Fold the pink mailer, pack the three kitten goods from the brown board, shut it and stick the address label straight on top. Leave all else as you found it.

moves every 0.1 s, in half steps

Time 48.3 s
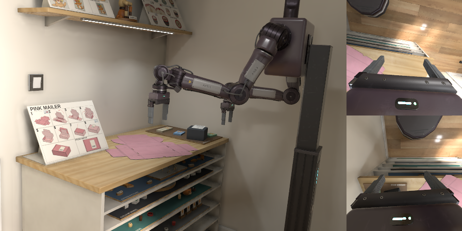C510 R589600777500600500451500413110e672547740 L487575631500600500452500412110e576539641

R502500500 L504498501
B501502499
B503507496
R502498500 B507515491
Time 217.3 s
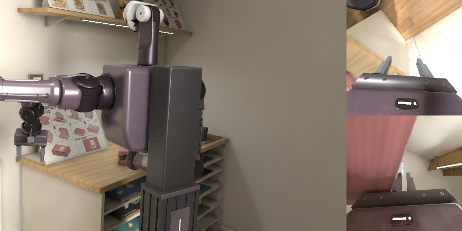C510 R470615686507495600458409499012e522606570 L368610574485593532404494473070e367531481

R502496498
hold
R502498500
hold
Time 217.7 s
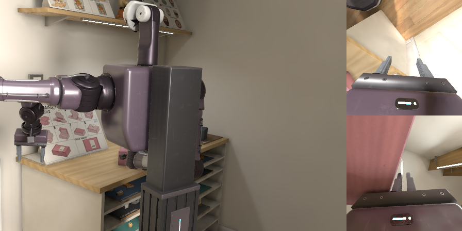C510 R470615686507495600458409499012e522606569 L368610574485593532404494473070e367531481

hold
hold
R502498488
R501494474
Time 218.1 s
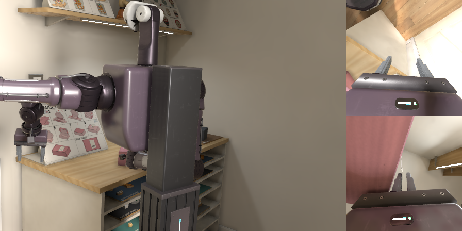C510 R470615684507496600458409499012e522605569 L368610574485593532404494473070e367531481

R500490459
R499482453498500500503e515494485
R499460467493496494500e525496497
R496442491486490489512e526498501
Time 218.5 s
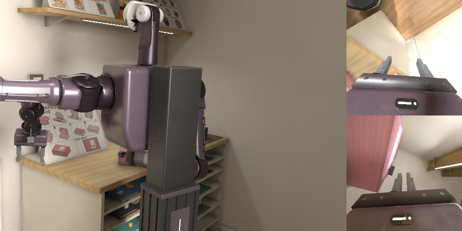C510 R469610677506498600456410501012e527604565 L368610574485593532404494473070e367531481

R490462508470480478500e525500509
R486492518454472466521e518504520
R483506523448468463500
R481512525448466463510
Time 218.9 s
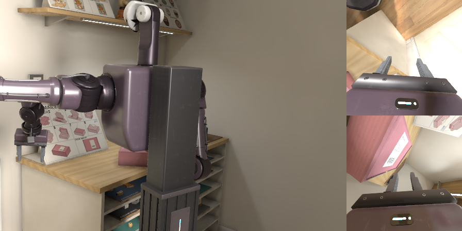C510 R465606681488533594433428517040e530605569 L368610574485593532404494473070e367531481

R483516525448466463500
R483516521452470466500e426518575
R488508510469480479500e466514579
Re521506570
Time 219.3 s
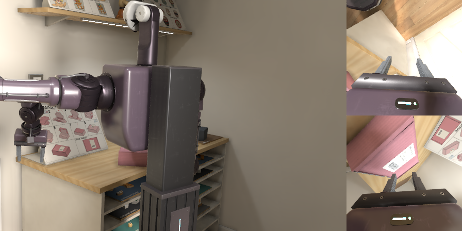C510 R462608684482560578417448520043e519608583 L368610574485594532404494473070e367531481

R504500499e546502565
Re548496565
Re546492565
Re542488566
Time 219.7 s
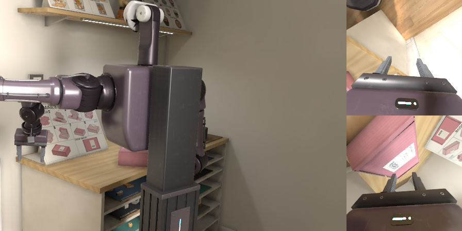C510 R462608684482560578416449520043e530607597 L368610574485593532404494473070e367531481

Re540484565
Re538480565
Re536476564
Re532472564
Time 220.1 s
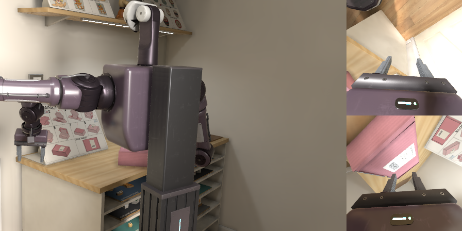C510 R462609684482560578417449520043e538603611 L368610574485593532404494473070e367531481

Re528470561
R500500500498498500509e525468558
R494506507482488488500e514472550
R489510516461476472518e482498519
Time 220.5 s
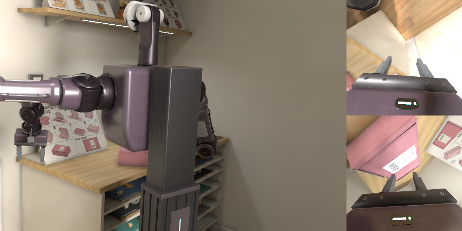C510 R461610686482568571412456519054e543596624 L368610574485593532404494473070e367531481

R488510520450468463500e440516504
R488508520448466463500e416516513
R491502513464476476500e433512507
R497498504484490491500e466514485
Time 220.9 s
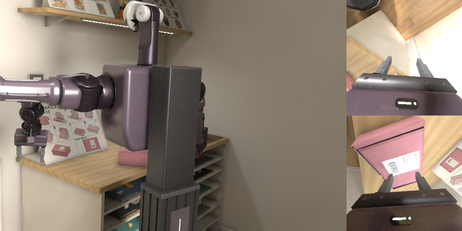C510 R458611690488589543402482510061e531598626 L368610574485594532404494473070e367531481

Re485518472
Re490518469
Re488516469
Re488514471
